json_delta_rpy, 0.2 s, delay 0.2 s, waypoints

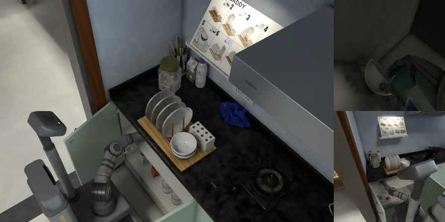R 727 312 495, 62 26 -74, 69 29 67, 24, tips 13 21 105, 18 58 105, 4 58 105. Base. Camera -148 -864 2323, 38 51 -77, 80 -60 0

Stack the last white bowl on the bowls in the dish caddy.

{"arm": {"position": {"x": 4.5, "y": 1.6, "z": -20.5}, "rotation": {"roll": 0.1, "pitch": -0.1, "yaw": 0.1}, "grip": 0.29, "thumb": {"thumb_x": 0.1, "thumb_y": 0.7, "thumb_z": -0.8}, "middle": {"middle_x": 0.0, "middle_y": 0.1, "middle_z": 0.1}}, "base": {"forward": 0.9, "left": -0.1, "turn_left": 0.0}}
